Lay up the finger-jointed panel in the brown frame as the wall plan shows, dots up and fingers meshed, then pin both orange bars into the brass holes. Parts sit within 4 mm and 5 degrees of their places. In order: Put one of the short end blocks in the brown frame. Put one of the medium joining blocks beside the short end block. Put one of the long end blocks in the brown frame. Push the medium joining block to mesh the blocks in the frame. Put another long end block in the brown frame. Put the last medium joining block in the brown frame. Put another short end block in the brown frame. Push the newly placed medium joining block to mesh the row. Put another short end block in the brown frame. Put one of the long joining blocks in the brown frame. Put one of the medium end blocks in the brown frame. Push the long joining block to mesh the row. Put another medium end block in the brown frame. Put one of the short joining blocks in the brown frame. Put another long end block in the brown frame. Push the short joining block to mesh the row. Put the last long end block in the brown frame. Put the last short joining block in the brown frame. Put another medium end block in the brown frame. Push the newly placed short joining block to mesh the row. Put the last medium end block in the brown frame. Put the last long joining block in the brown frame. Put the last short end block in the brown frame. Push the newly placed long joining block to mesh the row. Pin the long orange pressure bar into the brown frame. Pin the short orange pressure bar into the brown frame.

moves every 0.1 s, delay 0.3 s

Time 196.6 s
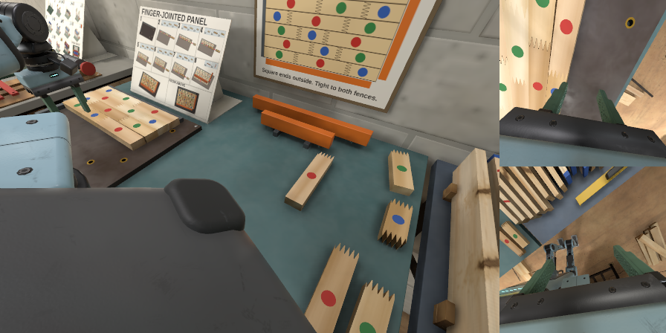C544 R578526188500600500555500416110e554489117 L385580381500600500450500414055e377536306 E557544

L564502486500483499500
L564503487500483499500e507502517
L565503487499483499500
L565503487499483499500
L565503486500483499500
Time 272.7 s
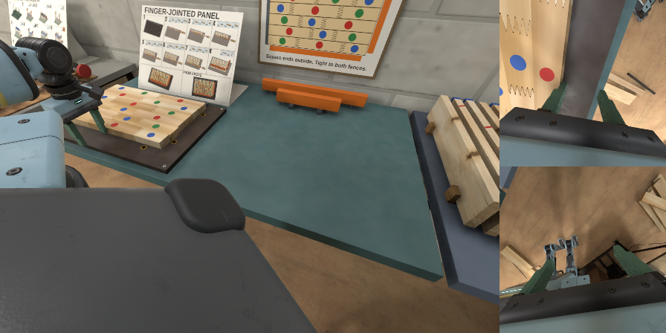C544 R578527188500600500555500416110e555489117 L389596376500600500462500408058e375540301 E557544

L508463500e502490503
L520463504
L533467507500501500500
L547475510500502500500
L556481512500503500500e515485529
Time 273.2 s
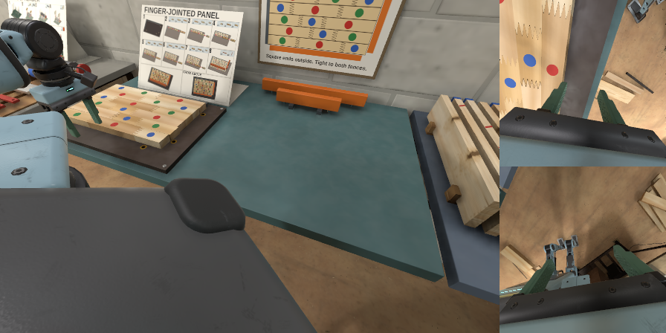C544 R578527188500600500555500416110e555489117 L391583375500600500462500408058e375536302 E557544

L561484513499503499500e518484531
L561484512499503499500
L561484512500503499500e524491535
L561484512500503499500e528492536
L561485512500503499500e531496537
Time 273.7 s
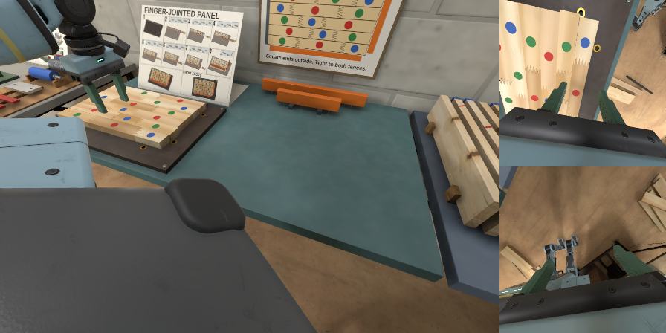C544 R578527188500600500555500416110e555489117 L418571381500600500458500409058e384529317 E557544

L558486511500503499500e533506538
L541490508e526511529
L524495505e517511518
L515495503500501500500e513509513
L514496503
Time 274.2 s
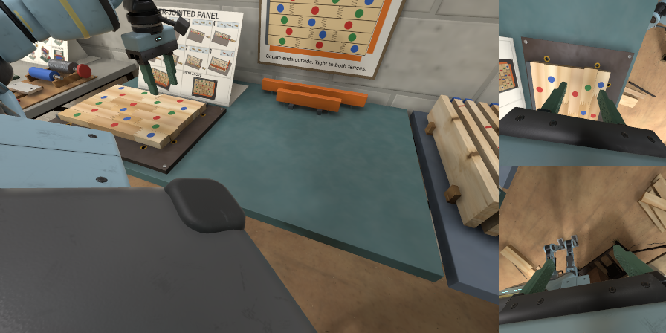C544 R578527188500600500555500416110e555489117 L450562387500600500452500412058e399530336 E557544

L515496503
L516496503
L515496503500501500500e515509511
L514497503e513503508
L511498503e509499505
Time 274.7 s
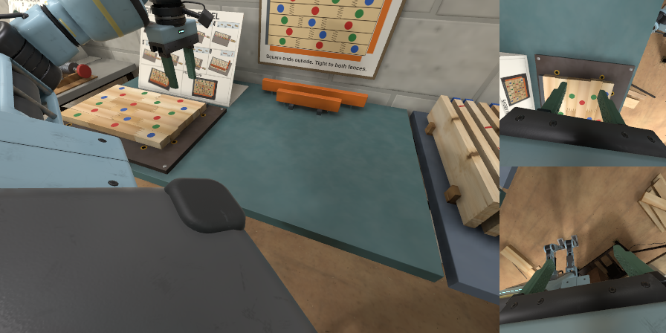C544 R578527188500600500555500416110e555489117 L459559389500600500452500412058e407536343 E557544

L510498502e508496504
L508497502500500499500
L509497502
L510496503
L510497503
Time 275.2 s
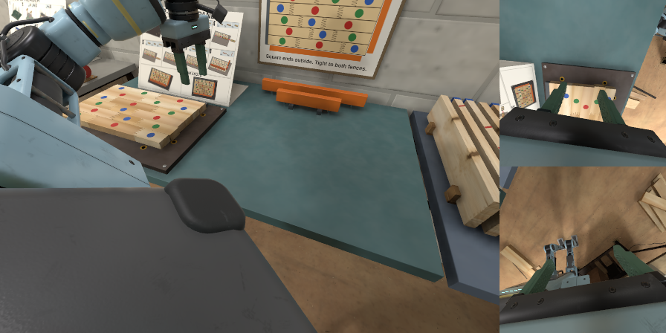C544 R578527188500600500555500416110e555489117 L466557390499600500450500413058e412534346 E557544

L511497503
L510497502500501500500
L510497502
L510497503
L510497503
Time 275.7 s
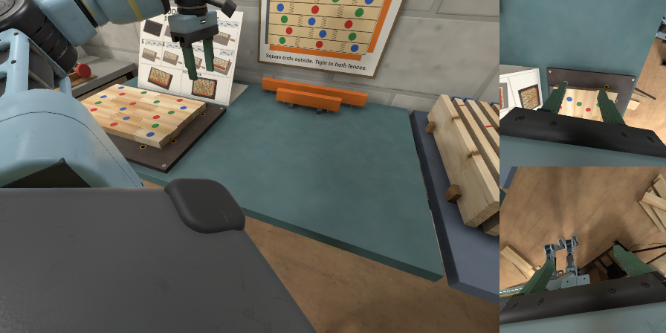C544 R578526188500600500555500416110e555489117 L471555391500600500450500413058e415524345 E557544

L518494504500501499500
L533489508501502499500
L544486510501502500500
L552484511501502500500
L557483513500503500500
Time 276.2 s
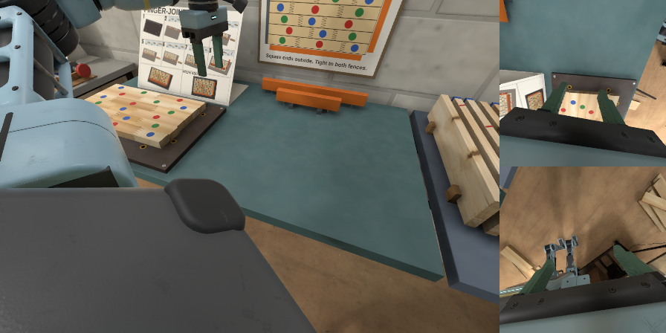C544 R578526188500600500555500416110e555489117 L480553393500600500448500414058e424513346 E557544

L555484513500503500500
L551486511
L537490508501501499500
L524493505501502499500
L511496503
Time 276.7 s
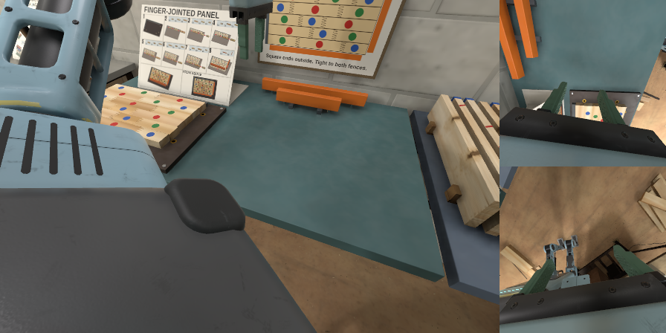C544 R578526188500600500555500416110e554489117 L508544399499600499444499417058e457503346 E557544

hold
hold
hold
hold
hold
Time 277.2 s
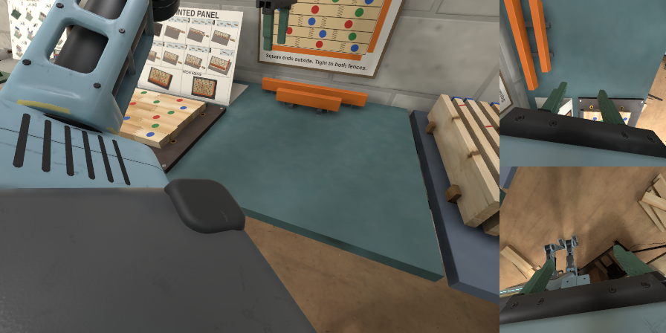C544 R578526188500600500555500416110e555489117 L518542401500600500443500418058e466504346 E557544

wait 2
B503499501
B510498504
B521496509
B532493513
B542490517
B550489520
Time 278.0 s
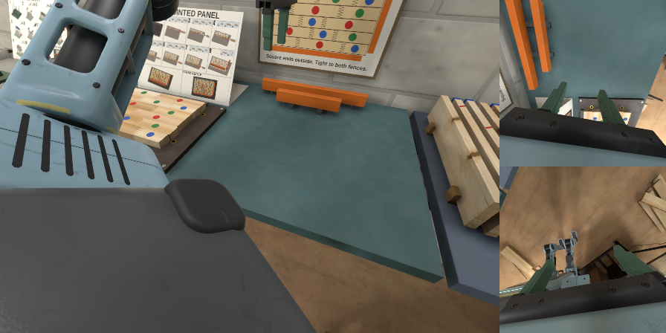C544 R578526188501600500554500416110e557489118 L518542401501600500443501418058e467504347 E557544

B557488523
B561487525
B564487527
B565487527
B564487526
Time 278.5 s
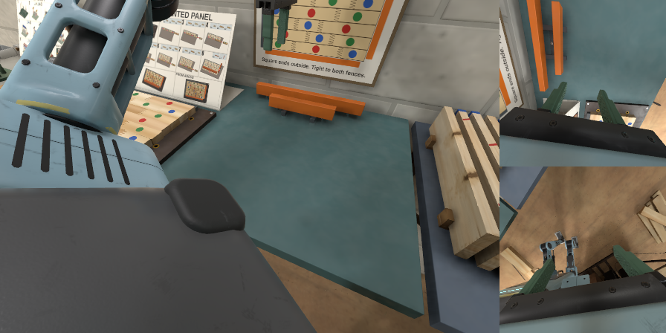C544 R578526188500600500555500416110e559489119 L517542401500600500443500418058e468504347 E557544

L499500500 B561487525
B556488523
B548489520
B540491516
B531493512
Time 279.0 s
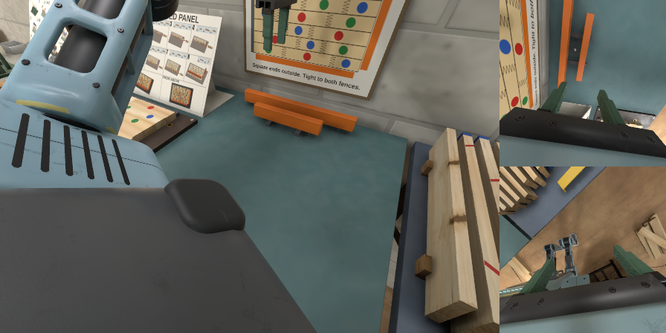C544 R578526188500600500555500416110e558489119 L517542401500600500443500418058e467504347 E557544

B520496508
B509498504
hold
hold
hold
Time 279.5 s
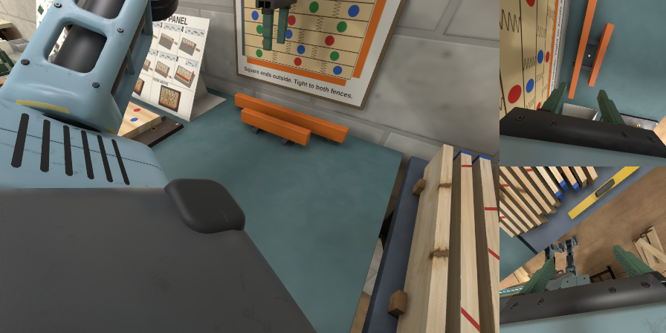C544 R578527188500600500555500416110e554489117 L517542401500600500443500418058e465504346 E557544

hold
hold
hold
hold
L500506499
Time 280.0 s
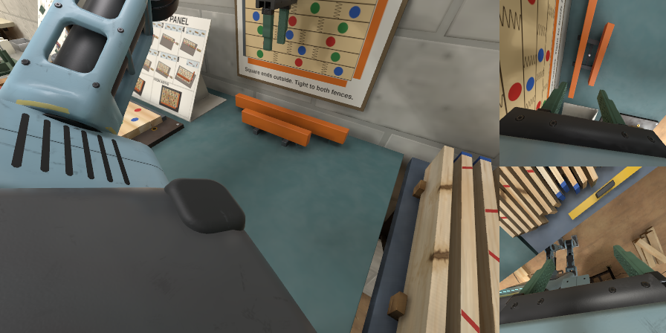C544 R578526188500600500555500416110e554489117 L517542401500600500443500418058e465504346 E557544

L500512498
L499513498
L499511498
L500506498
hold
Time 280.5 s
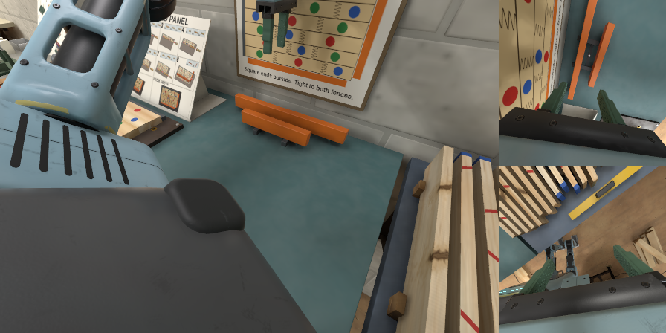C544 R578526188500600500555500416110e555489117 L517545400500600500443500418058e463504347 E557544

hold
hold
hold
L504510500
L508521499
L514535499500501500500
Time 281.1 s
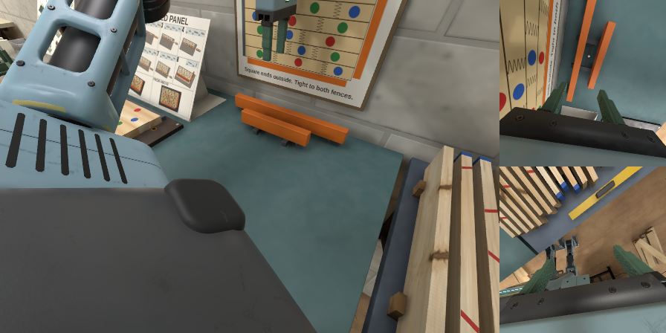C544 R578526188500600500555500416110e555489117 L517547400500600500443500418058e462505347 E557544

L518546498500502500500
L520554498
L520556498500501500500
L515552498
L509544498501501499500
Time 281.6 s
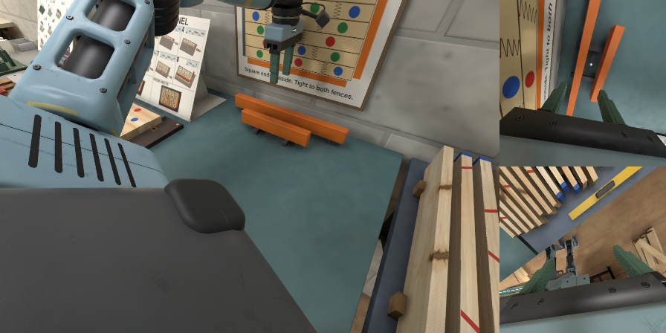C544 R578526188500600500555500416110e555489117 L525568399500600500441500419058e465511350 E557544

L503532499
L500520500500500500460
L500509501500500500460
L500503500500500500464
hold
